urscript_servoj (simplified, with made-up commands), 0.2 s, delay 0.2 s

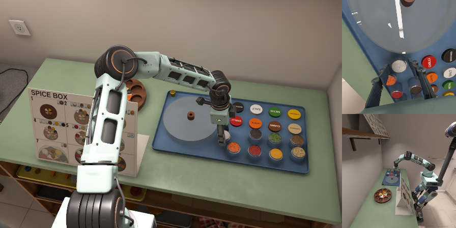R joints -11 64 -53 93 55 48 32, 517 -261 50, -1 -15 -99, 100 -5 0, 61. Torso joints 395. Base. Camera -165 -257 1043, 59 18 -79, 22 -97 -6
servoj([-0.1924, 1.1131, -0.9284, 1.6289, 0.9584, 0.8436, 0.5643])
rq_move(143)
set_torso([0.395])
set_base([0.000, 0.000, 0.0000])

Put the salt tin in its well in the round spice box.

rq_move(215)
